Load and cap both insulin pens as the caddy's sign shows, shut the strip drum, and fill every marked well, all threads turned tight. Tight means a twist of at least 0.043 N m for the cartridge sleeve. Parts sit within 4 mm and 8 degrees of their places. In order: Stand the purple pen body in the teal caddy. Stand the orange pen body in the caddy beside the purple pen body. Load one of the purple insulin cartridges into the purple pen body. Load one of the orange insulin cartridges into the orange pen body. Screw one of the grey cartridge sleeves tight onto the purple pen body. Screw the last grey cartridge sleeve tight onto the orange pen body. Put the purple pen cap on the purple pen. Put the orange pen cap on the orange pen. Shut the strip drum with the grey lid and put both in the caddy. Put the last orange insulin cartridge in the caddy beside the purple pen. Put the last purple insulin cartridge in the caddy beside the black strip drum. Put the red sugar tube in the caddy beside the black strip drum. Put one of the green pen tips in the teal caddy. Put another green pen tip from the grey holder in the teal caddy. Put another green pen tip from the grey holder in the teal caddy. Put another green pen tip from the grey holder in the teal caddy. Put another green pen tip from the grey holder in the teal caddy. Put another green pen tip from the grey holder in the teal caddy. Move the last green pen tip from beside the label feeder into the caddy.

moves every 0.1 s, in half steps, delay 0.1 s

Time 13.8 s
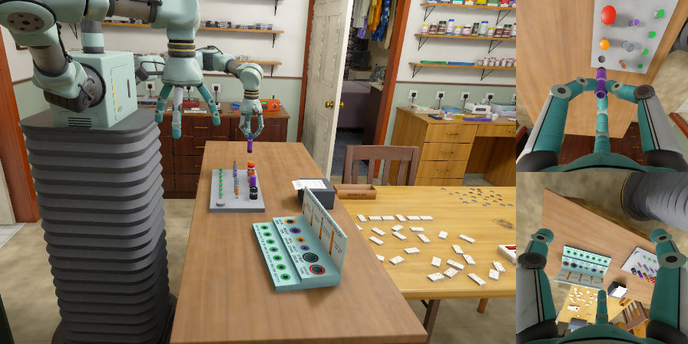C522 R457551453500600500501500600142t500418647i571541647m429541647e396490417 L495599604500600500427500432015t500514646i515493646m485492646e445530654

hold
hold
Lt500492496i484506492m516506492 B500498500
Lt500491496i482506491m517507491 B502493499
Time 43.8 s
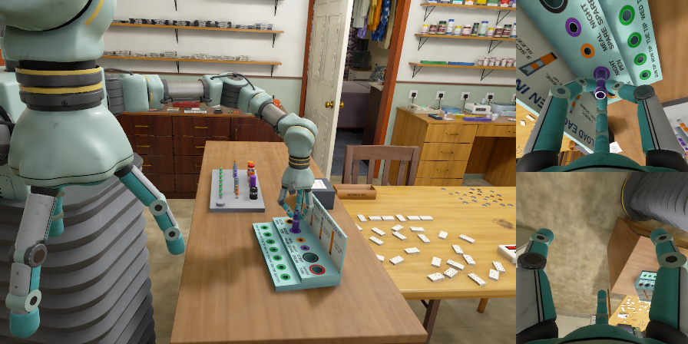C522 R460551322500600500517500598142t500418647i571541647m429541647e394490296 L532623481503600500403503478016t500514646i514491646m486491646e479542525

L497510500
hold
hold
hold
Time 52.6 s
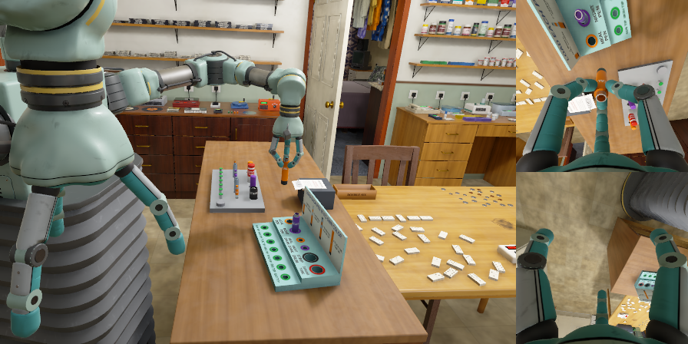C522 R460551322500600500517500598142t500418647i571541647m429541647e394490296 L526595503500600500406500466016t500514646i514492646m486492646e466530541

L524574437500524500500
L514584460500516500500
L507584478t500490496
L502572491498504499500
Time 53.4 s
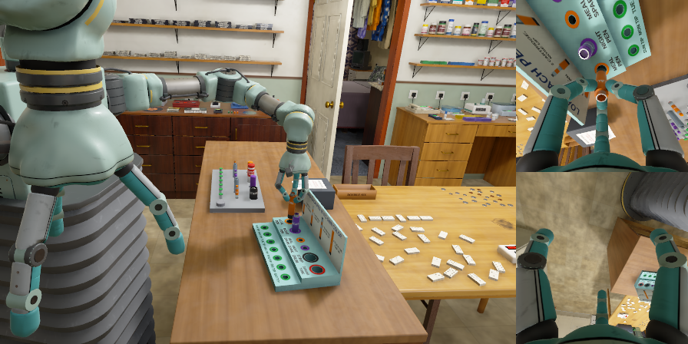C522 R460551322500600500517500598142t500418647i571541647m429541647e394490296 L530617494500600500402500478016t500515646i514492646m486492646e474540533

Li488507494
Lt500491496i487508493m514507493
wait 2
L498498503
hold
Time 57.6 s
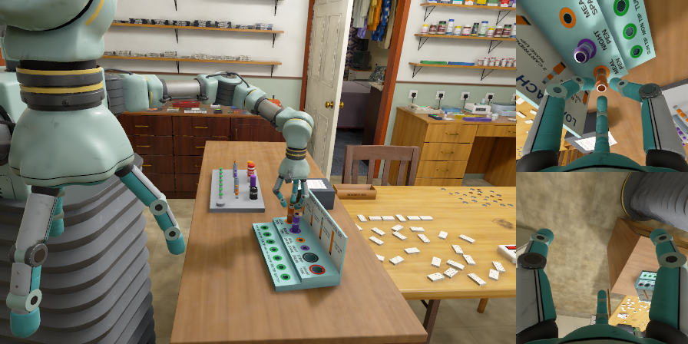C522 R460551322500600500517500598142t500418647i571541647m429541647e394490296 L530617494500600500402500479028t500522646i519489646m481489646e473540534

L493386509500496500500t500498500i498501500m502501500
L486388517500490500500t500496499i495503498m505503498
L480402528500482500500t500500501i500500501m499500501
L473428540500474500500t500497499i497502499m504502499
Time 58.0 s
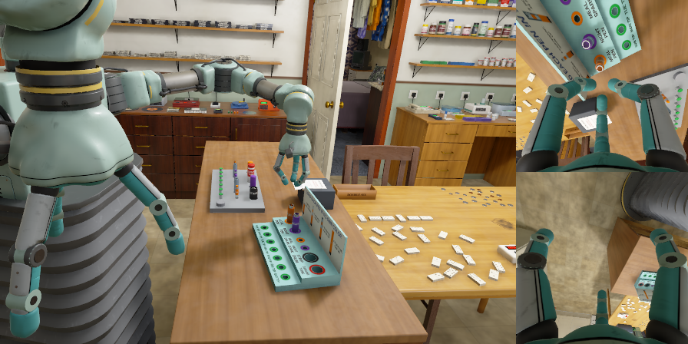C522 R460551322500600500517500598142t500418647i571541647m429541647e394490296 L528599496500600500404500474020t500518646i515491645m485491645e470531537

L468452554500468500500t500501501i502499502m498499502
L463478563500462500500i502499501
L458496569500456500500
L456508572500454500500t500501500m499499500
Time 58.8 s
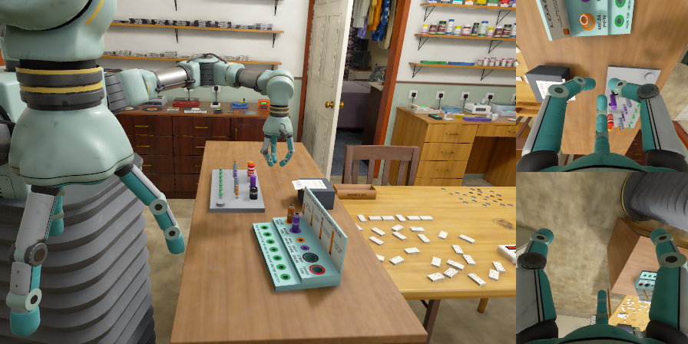C522 R460551322500600500517500598142t500418647i571541647m429541647e394490296 L515596519501600500428500431023t500520646i517490647m483490647e453533553

L457516570500454500500
L457516570500454500500
L457518570500454500500
L456518572500454500500
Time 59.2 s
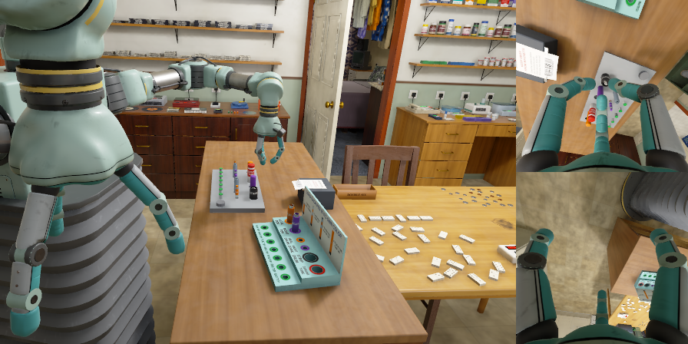C522 R460551322500600500517500598142t500418647i571541647m429541647e394490296 L509599530501600500446500416023t500520646i517490647m483490647e445535558

L456518572500454500500
L456516572500454500500
L457516570500454500500
L457516570500454500500
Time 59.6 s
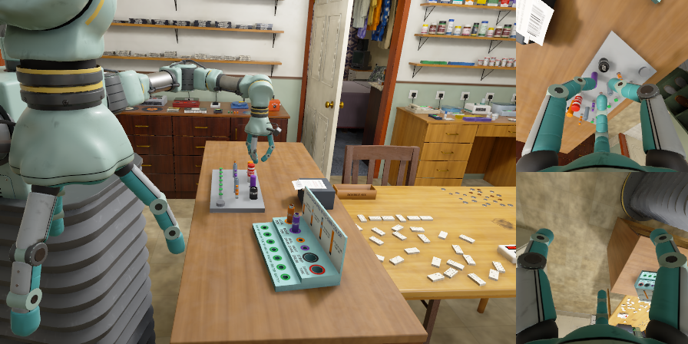C522 R460551322500600500517500598142t500418647i571541647m429541647e394490296 L501603544501600500475500403023t500520646i517490647m483490647e433539564

L457516570502454501500
L456516572502454501500
L456518572500454500500
L456518572500454500500
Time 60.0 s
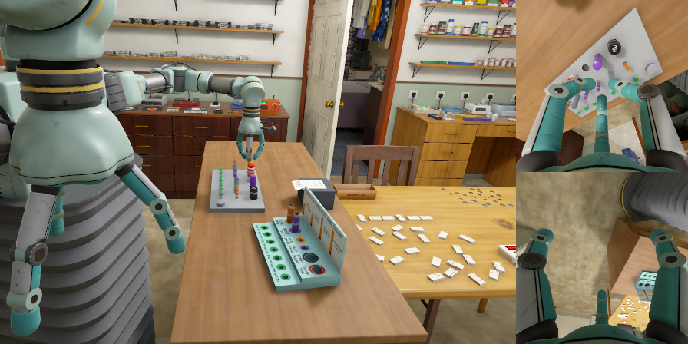C522 R460551322500600500517500598142t500418647i571541647m429541647e394490296 L494607557500600500502500400023t500520646i517490647m483490647e424542567

L457520570500456500500
L457524568500456500500
L458530566500456500500
L463534560500460500500
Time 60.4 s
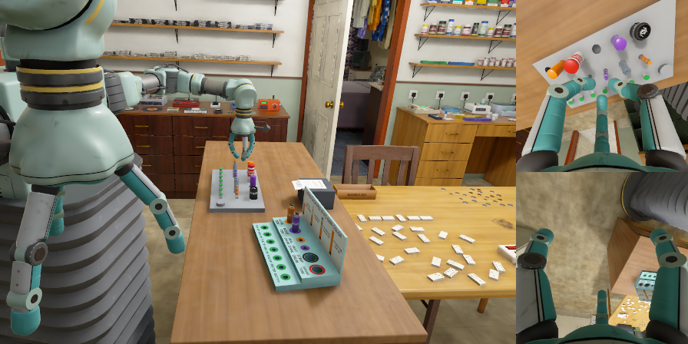C522 R460551322500600500517500598142t500418647i571541647m429541647e394490296 L487611569500600500529500404023t500520646i517490647m483490647e416543568

L467532551500466500500
L475528539501476498500
L480522528501482498500e491510498
L489514514
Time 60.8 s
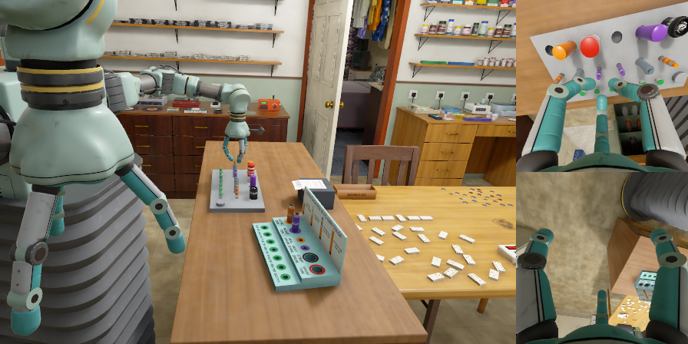C522 R460551322500600500517500598142t500418647i571541647m429541647e394490296 L483616576500600500544500410023t500520646i517490647m483490647e414544569

hold
hold
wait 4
L498496496
hold
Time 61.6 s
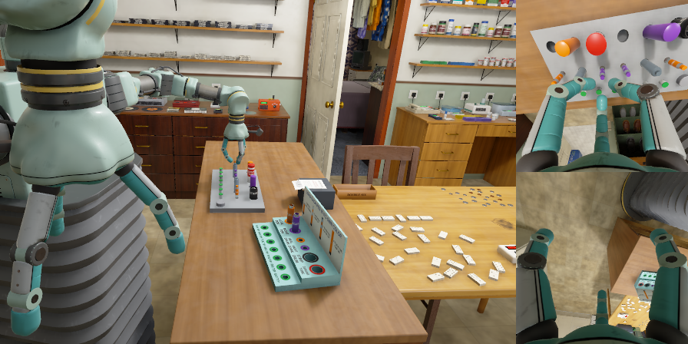C522 R460551322500600500517500598142t500418647i571541647m429541647e394490296 L482618577501600500547500411023t500520646i517490647m483490647e413545569

hold
hold
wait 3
L496506499
L496516499500500503500
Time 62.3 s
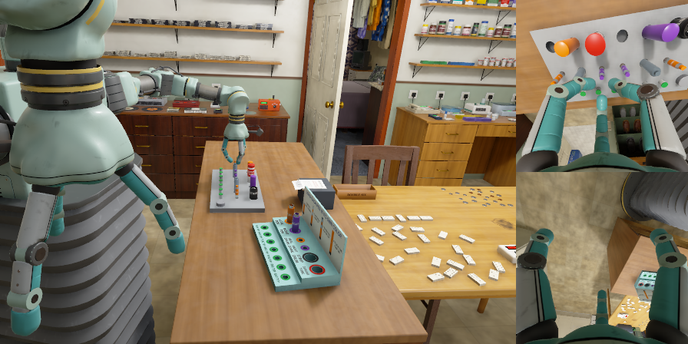C522 R460551322500600500517500598142t500418647i571541647m429541647e394490296 L482618577501600500546500411023t500520646i517490647m483490647e413545569

L496530499
L497540498
L497548498
L497548498t500496500i496502500m504502500
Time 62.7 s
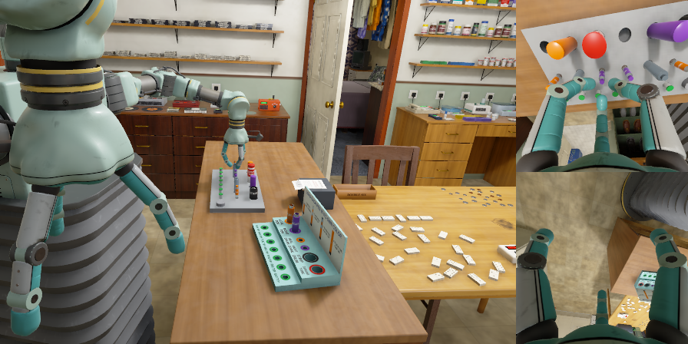C522 R460551322500600500517500598142t500418647i571541647m429541647e394490296 L481624577499600500547500411023t500520646i517490647m483490647e414545569

L498540499t500495500m504503500
L497530500t500495500i496502500m504503500
L498516499t500495500i496503500m505503500
Lt500495500i496503500m505502500
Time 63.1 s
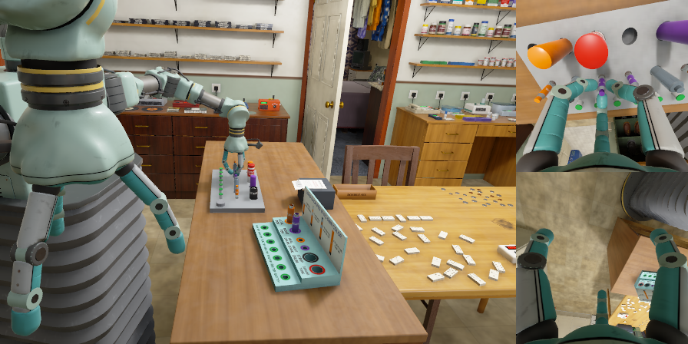C522 R460551322500600500517500598142t500418647i571541647m429541647e394490296 L482632577499600500546500411013t500514647i513492647m487493647e417545568

Lt500499500i499501500m501500500
Lt500497498i495503497m505503497
Lt500494496i491505494m509505494
Lt500492496i489506494m511506494
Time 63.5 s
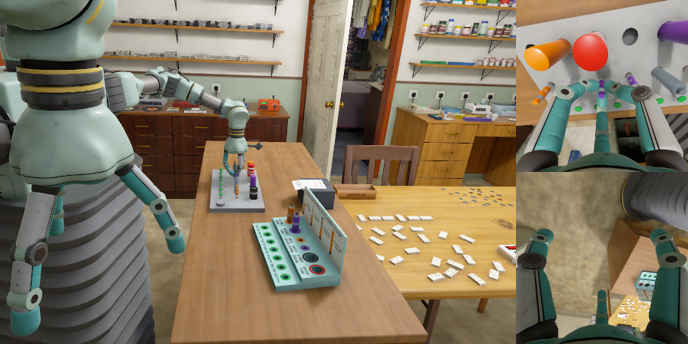C522 R460551322500600500517500598142t500418647i571541647m429541647e394490296 L482632577499600500546500411008t500512646i511494646m490494646e418545568

hold
L497494498
L497482498m509505495
L497466498
L498442499
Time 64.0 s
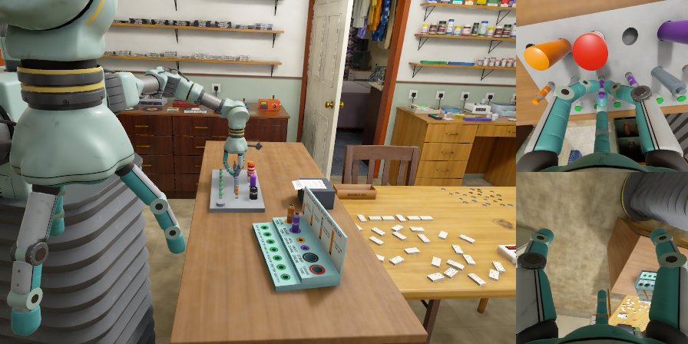C522 R460551322500600500517500598142t500418647i571541647m429541647e394490296 L481631577499600500547500411007t500511646i511494646m490495646e417545568

L501422496
L506406487
L512398472
L522404453
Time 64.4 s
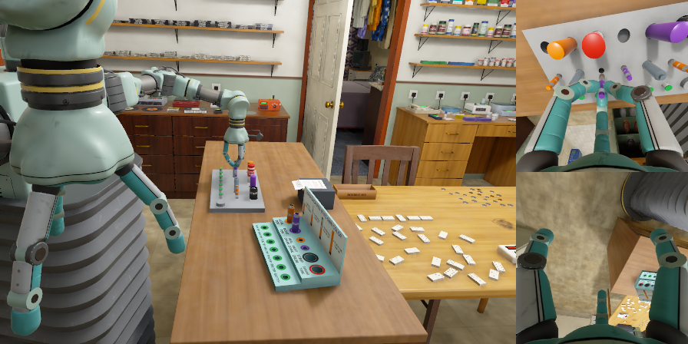C522 R460551322500600500517500598142t500418647i571541647m429541647e394490296 L482618576500600500546500411007t500511646i510494646m490495646e414544569

L531416435
L542438416
L551456400
L556472391
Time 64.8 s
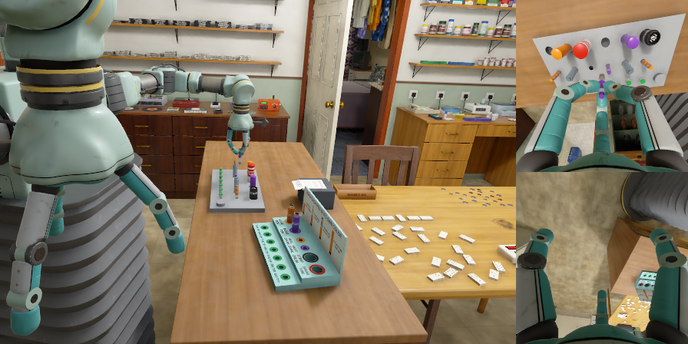C522 R460551322500600500517500598142t500418647i571541647m429541647e394490296 L488605565500600500547500411007t500511646i510494646m490495646e419542568

L557482387
Re504500501 L558488385e584478475
L558492382e589476468
L559494384e591474463
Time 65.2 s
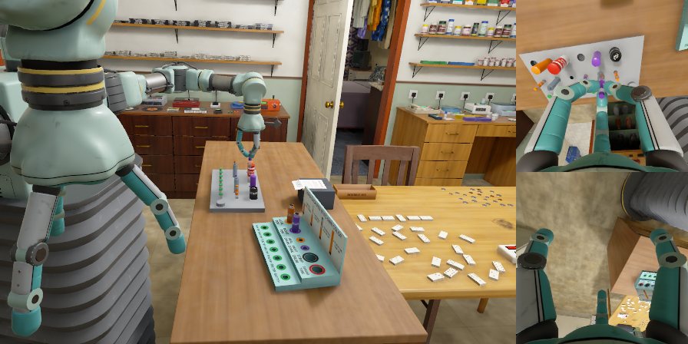C522 R460551322500600500517500598142t500418647i571541647m429541647e394490296 L498602545499600500546501411007t500511646i510494646m490495646e433539564

L558496382
L559498384
L559496384
L559496384
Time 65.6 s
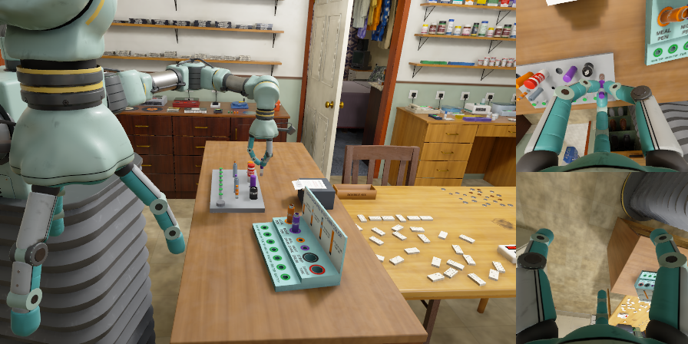C522 R460551322500600500517500598142t500418647i571541647m429541647e394490296 L509602525499600500546501411007t500511646i510494646m490495646e449536556

L558496385
L556498384
L558498385
L557504387
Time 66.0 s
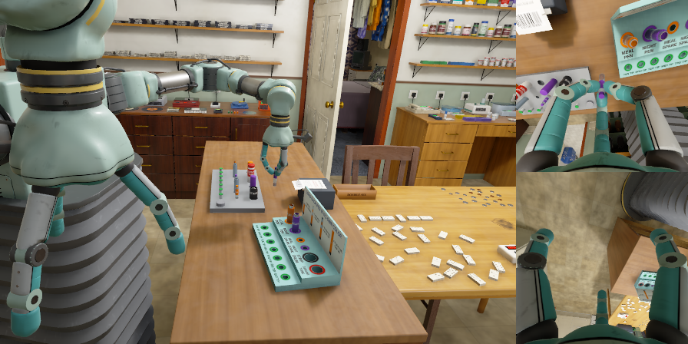C522 R460551322500600500517500598142t500418647i571541647m429541647e394490296 L520602505499600500547501411007t500511646i510494646m490495646e464535544

L555510393i491506495m509506495
L546516406
L538518423
L528518443
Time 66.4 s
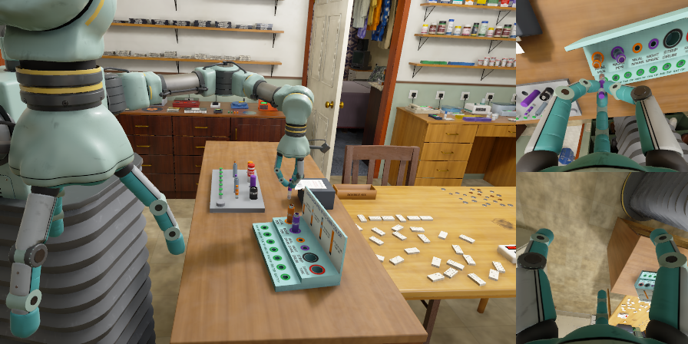C522 R460551322500600500517500598142t500418647i571541647m429541647e394490296 L529604487499600500547501412007t500511646i511495646m490495646e476536530

L518516461
L509510479
L503504492
hold
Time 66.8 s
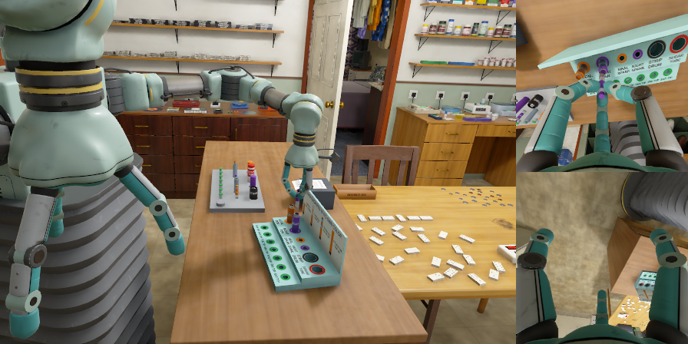C522 R460551322500600500517500598142t500418647i571541647m429541647e394490296 L533607480499600500547501411007t500511646i511495646m490495646e479538525

hold
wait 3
L498498503
hold
hold
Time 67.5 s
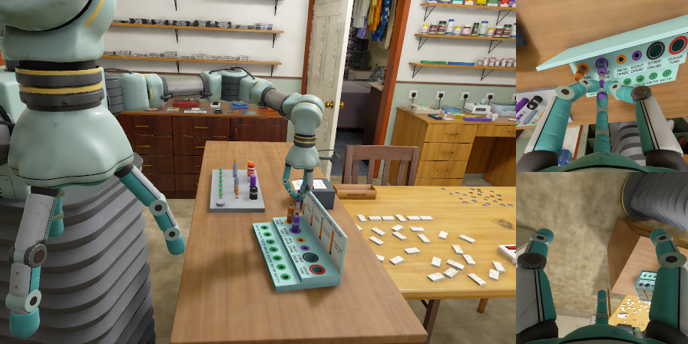C522 R460551322500600500517500598142t500418647i571541647m429541647e394490296 L533607481499600500546501411007t500511646i511495646m490495646e479538525

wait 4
L496500502
L494504501500500497500
L493508499
L494510498
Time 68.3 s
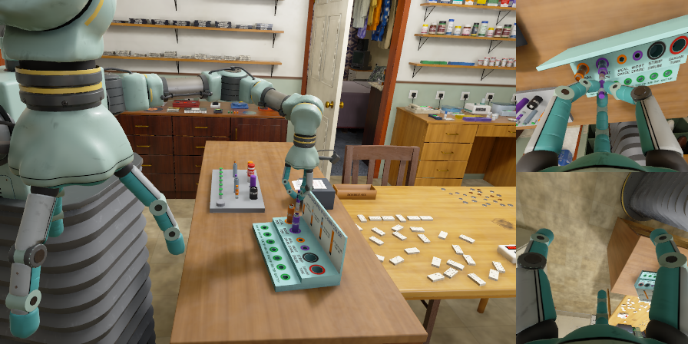C522 R460551322500600500517500598142t500418647i571541647m429541647e394490296 L533608481500600500546500411007t500511646i511495646m490495646e479539526

L496512499
L497512500
L499512502
L497512500
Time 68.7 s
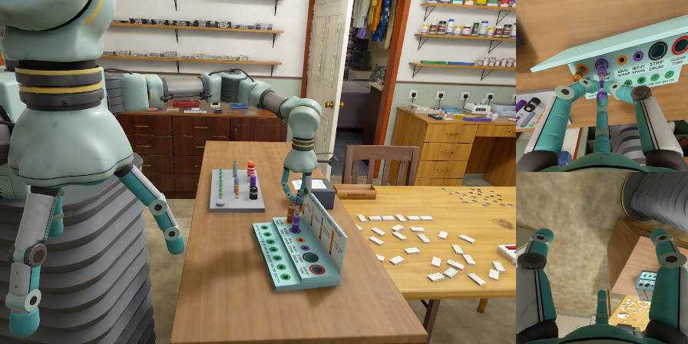C522 R460551322500600500517500598142t500418647i571541647m429541647e394490296 L532610480500600500547500411007t500511646i511495646m490495646e479540526

L497508500
L497504500
hold
hold
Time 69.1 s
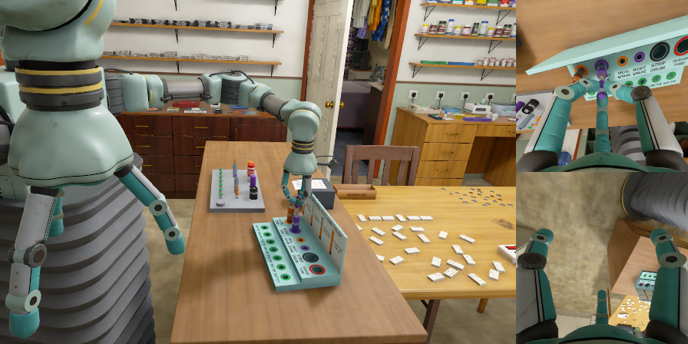C522 R460551322500600500517500598142t500418647i571541647m429541647e394490296 L532612480500600500547500411007t500511646i511495646m490495646e479541526

L497504500t500491495i489507493m510507493
L497508500t500487493i484509490m515510490
L497510500t500486492i483510489
L499510502t500486492i482510488m516510489
L498510503t500485492i482511488m517511488
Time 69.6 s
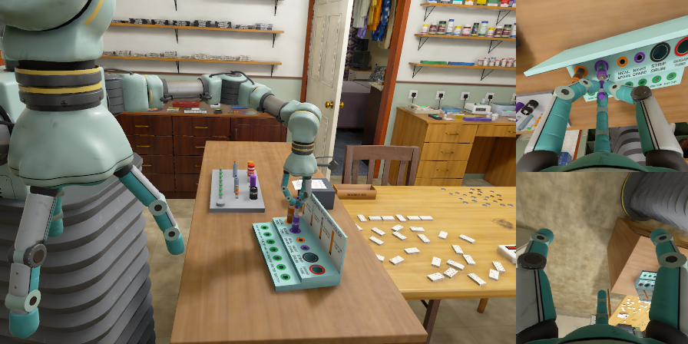C522 R460551322500600500517500598142t500418647i571541647m429541647e394490296 L532612480501600500546500411006t500511645i510495645m491495645e479541525

Lm518511488
Lt500484491i481512487m518511487
hold
hold
L496504502m519511488
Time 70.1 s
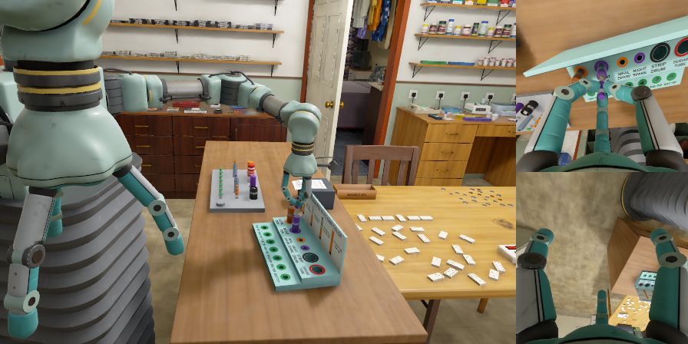C522 R460551322500600500517500598142t500418647i571541647m429541647e394490296 L533613480501600500546500411005t500510645i510495645m491496645e479541525

L496500502t500488493i485509490m514509491
Lt500496498i494503497m505503497
L498500503500502500500t500501500i501500500m499500500
Lt500502500i502499500m498499500
Lt500503500i503499500m498499500
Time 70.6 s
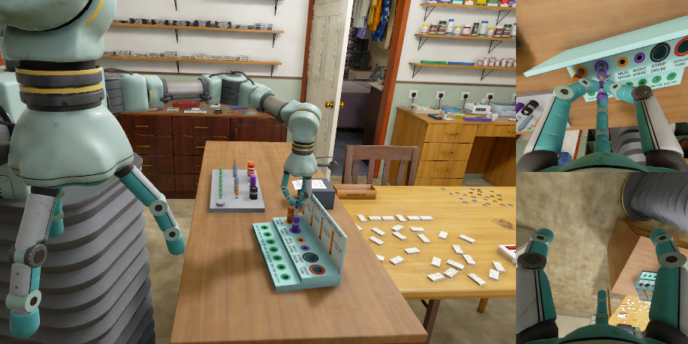C522 R460551322500600500517500598142t500418647i571541647m429541647e394490296 L533613480501600500546500411009t500512646i512494646m489495646e479541526

L496496502
L497488500
L497474500t500502500i501499500m498499500
L497460500t500504501i503498501m496497501
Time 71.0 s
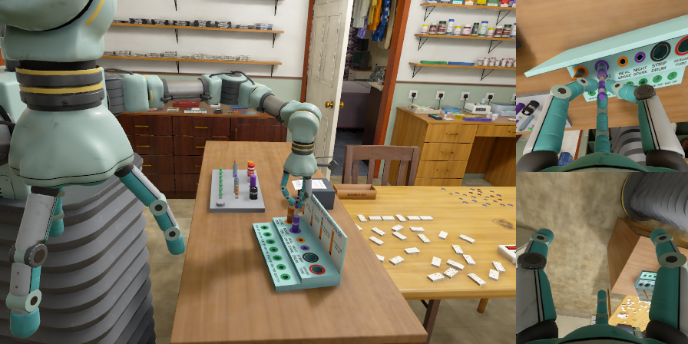C522 R460551322500600500517500598142t500418647i571541647m429541647e394490296 L533612480501600500546500411013t500514645i514493646m488494645e479541526

L498442503t500504501m496497501
L494426508t500503501i503498501
L488414521500498500500m498498500
L481412536t500501500
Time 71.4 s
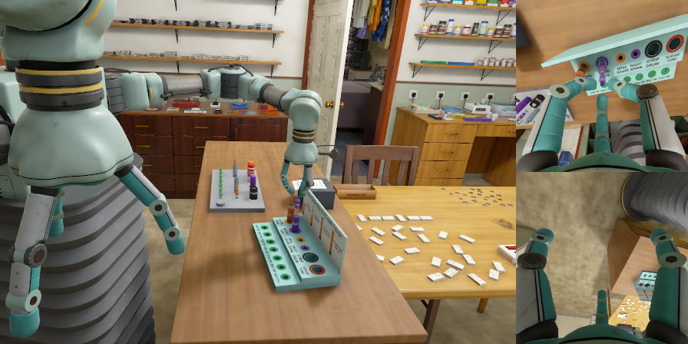C522 R460551322500600500517500598142t500418647i571541647m429541647e394490296 L532600481501600500546500411021t500519646i517491647m484491646e477534527

L472426557500496500500t500501500m499499500
L464446574500496500500
L455474595500494500500
L450494608500492500500
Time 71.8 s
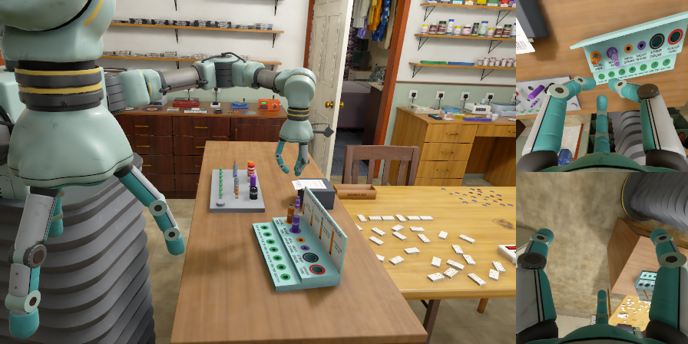C522 R460551322500600500517500598142t500418647i571541647m429541647e394490296 L527590493501600500548499412023t500519646i517491647m483490646e470529536

L448512617502492501500
L447518619502492501500
L447522619500492500500
L444524619500492500500
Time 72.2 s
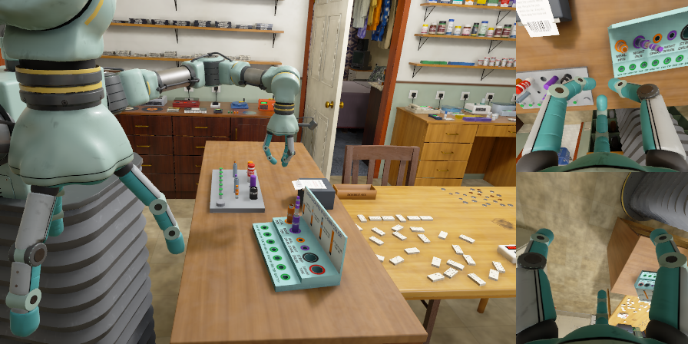C522 R460551322500600500517500598142t500418647i571541647m429541647e394490296 L519592511501600500552500414023t500519646i517491647m483490646e460531546

L444524619500492500500
L445522617500492500500
L445522617500492500500
L445522617502492501500
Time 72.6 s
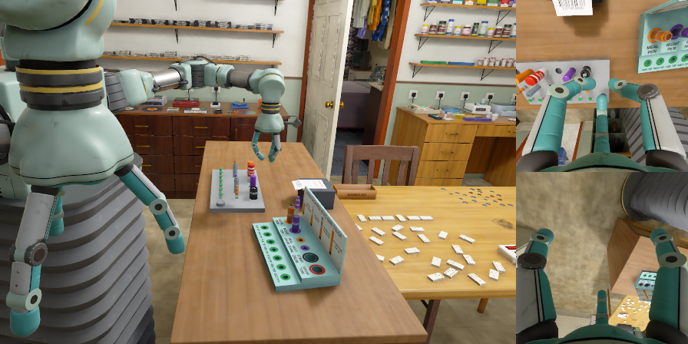C522 R460551322500600500517500598142t500418647i571541647m429541647e394490296 L510597531501600500556499417023t500519646i517491647m483490646e446535557

L445524617502492501500
L445524617502492501500
L445524617500492500500
L445522617500492500500
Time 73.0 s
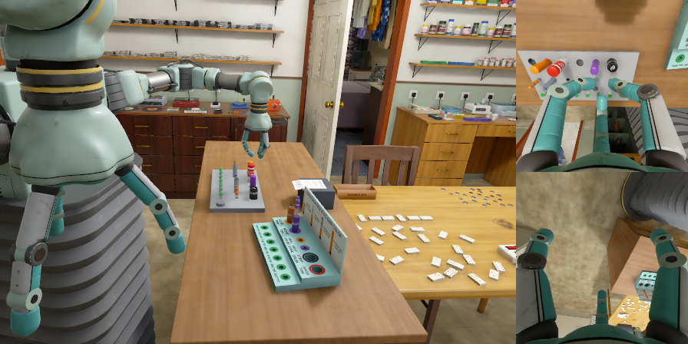C522 R460551322500600500517500598142t500418647i571541647m429541647e394490296 L500602554500600500560500420023t500519646i517491647m483490646e430540565

L445522617500492500500
L446522616500494500500
L446522616500494500500
L446524616500492500500
